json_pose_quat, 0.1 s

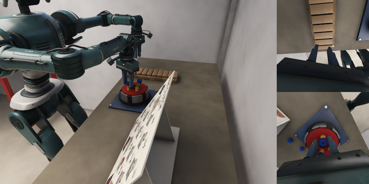R 443 76 112, -1 -1 -100, -90 45 0, 32. L 395 394 138, 0 0 -100, -31 -95 0, 30. Base. Camera 723 -650 531, -26 81 -52, 96 28 -3
{"right": {"position": [0.443, 0.076, 0.112], "rotation": [0.005, 0.527, -0.850, 0.001], "gripper": 0.032}, "left": {"position": [0.395, 0.394, 0.138], "rotation": [0.000, -0.988, 0.155, 0.001], "gripper": 0.030}, "base": [0.000, 0.000, 0.000]}

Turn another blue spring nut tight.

{"right": {"rotation": [0.005, 0.381, -0.925, 0.001], "gripper": 0.000}}
